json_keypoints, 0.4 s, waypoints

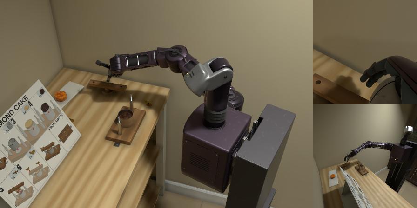R 695 -298 962, 39 12 -91, 31 -95 0, 46, tips 13 10 105, 20 69 105, 5 69 105, -8 34 55, -18 33 50. Base. Camera -231 751 2042, 40 -63 -67, -84 -54 -1
{"arm": {"points": [648.2, -313.0, 1071.8, 684.5, -266.6, 962.2, 705.0, -329.5, 962.3], "thumb": [12.9, 10.0, 104.5], "index": [19.9, 68.7, 105.4], "middle": [5.2, 68.9, 105.3], "ring": [-8.2, 33.9, 55.2], "little": [-18.1, 32.8, 50.1]}, "base": [0.0, 0.0, 0.000]}

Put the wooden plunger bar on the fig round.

{"arm": {"points": [671.6, -321.3, 1016.1, 708.2, -275.2, 906.4, 727.8, -338.2, 906.3], "thumb": [13.0, 9.7, 104.5], "index": [19.9, 68.9, 105.4], "middle": [5.2, 68.4, 105.3], "ring": [-8.2, 33.9, 55.3], "little": [-17.4, 32.8, 49.7]}, "base": [0.1, 0.0, 0.000]}
